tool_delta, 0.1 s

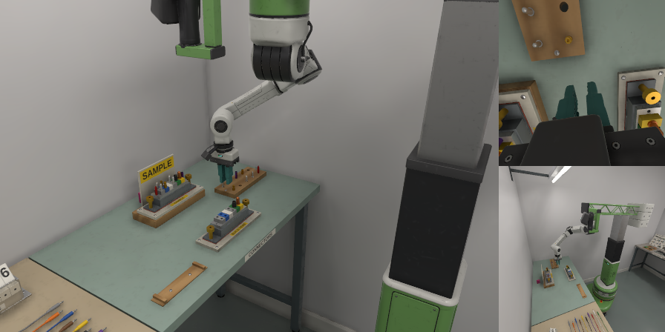R -91 717 1408, 3 100 4, 87 -1 -50, 17. Base. Camera 1614, 0 43 90, 100 1 0

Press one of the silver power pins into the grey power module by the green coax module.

R533468514500497498500 B500500500
